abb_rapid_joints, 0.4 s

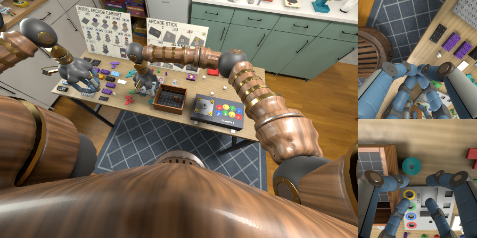R joints -5 76 -89 85 76 -89 52, 549 259 871, 0 0 -100, 79 61 0, 52, tips 0 -36 179, 36 -1 179, 0 36 179, -35 0 179. L joints 95 88 -89 126 89 -92 -79, 454 519 988, 0 0 -100, 35 94 0, 5, tips 0 12 178, 13 0 177, 0 -12 178, -11 0 178. Torso joints 296. Base. Camera 86 20 1520, 41 4 -91, 11 -99 1
T_ROB_R: MoveAbsJ [-4.7,75.9,-89.3,85.0,76.0,-88.9,52.0], vmax, fine, tool0;
T_ROB_R: g_MoveTo 52.1;
T_ROB_R: Set_thumb [0.0,-35.9,179.1];
T_ROB_R: Set_index [35.9,-0.5,178.8];
T_ROB_R: Set_middle [0.5,35.8,178.6];
T_ROB_R: Set_ring [-35.3,0.2,178.8];
T_ROB_L: MoveAbsJ [94.9,88.0,-89.2,126.5,88.7,-92.0,-79.0], vmax, fine, tool0;
T_ROB_L: g_MoveTo 4.6;
T_ROB_L: Set_thumb [0.0,12.4,178.4];
T_ROB_L: Set_index [12.6,0.1,177.3];
T_ROB_L: Set_middle [0.4,-11.8,177.9];
T_ROB_L: Set_ring [-11.2,0.2,177.8];
Set_torso [295.9];
Set_base [0.0,0.0,0.0];

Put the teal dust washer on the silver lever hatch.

T_ROB_R: MoveAbsJ [-1.6,75.4,-89.6,88.8,75.5,-89.5,52.6], vmax, fine, tool0;
T_ROB_R: g_MoveTo 52.0;
T_ROB_R: Set_thumb [0.0,-36.0,179.1];
T_ROB_R: Set_index [36.0,-0.5,178.7];
T_ROB_R: Set_middle [0.5,35.9,178.6];
T_ROB_R: Set_ring [-36.6,-0.5,179.1];
T_ROB_L: MoveAbsJ [94.8,88.0,-89.2,126.5,88.7,-92.1,-78.9], vmax, fine, tool0;
T_ROB_L: g_MoveTo 0.0;
T_ROB_L: Set_thumb [0.0,10.2,176.9];
T_ROB_L: Set_index [10.3,0.1,176.9];
T_ROB_L: Set_middle [0.5,-8.9,176.5];
T_ROB_L: Set_ring [-8.3,0.3,176.3];
Set_base [0.0,0.1,0.0];
